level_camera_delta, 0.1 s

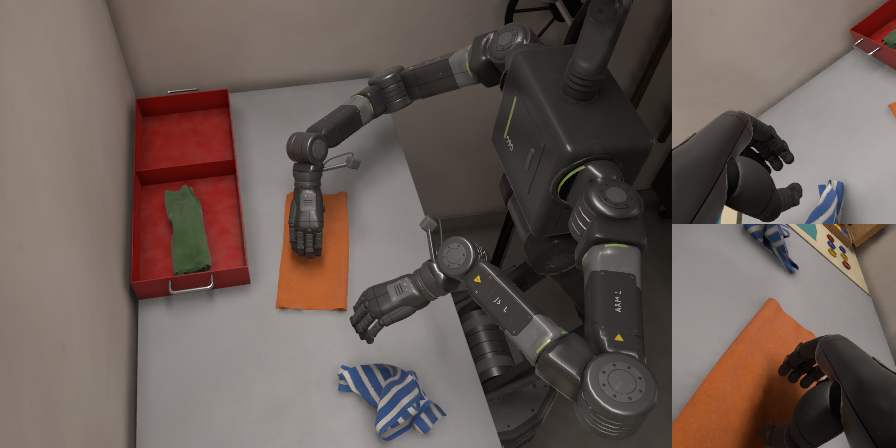R -45 1200 893, 1 100 -3, -1 -3 -100, 54, tips 15 12 125, 21 81 125, 4 81 125, -12 82 121, -28 83 109. L 70 1041 590, -20 98 -5, 95 21 24, 21, tips 15 -28 124, 21 -64 125, 4 -65 125, -12 -65 122, -28 -67 109. Base. Camera 1234, 0 79 62, 100 0 0

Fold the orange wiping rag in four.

R499511500501501500500t500500500i500500500m500500500r500500500l500500500 L500500500500500500499t500500500i500500500m500500500r500500500l500500500 B500500500
